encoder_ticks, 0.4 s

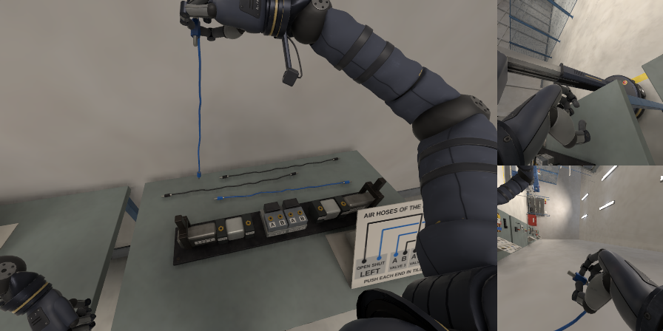R joints 96 46 -69 94 -23 33 75, 564 -32 684, 63 73 -28, -52 66 54, 3, tips 18 34 106, 20 58 107, 6 45 63, -10 43 56, -22 41 51. L joints 61 83 -96 110 -65 76 24, 273 340 150, 11 -36 -92, 96 29 0, 16, tips 17 -25 107, 17 -68 107, 6 -44 75, -9 -40 66, -21 -39 60. Torso joints 881. Base. Camera 128 -22 744, 68 -19 -71, -27 -96 0
3140,2572,1259,3122,1787,2426,2896,3,18,34,106,20,58,107,6,45,63,-10,43,56,-22,41,51,2742,2993,958,3298,1311,2918,2324,16,17,-25,107,17,-68,107,6,-44,75,-9,-40,66,-21,-39,60,881,0,0,2048

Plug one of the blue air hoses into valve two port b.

3199,2527,1284,3064,1777,2646,2851,0,19,50,97,21,42,98,6,45,64,-10,42,57,-21,41,51,2741,2992,958,3297,1311,2916,2323,16,18,-24,107,17,-68,107,6,-44,75,-9,-40,66,-21,-39,60,881,0,0,2048
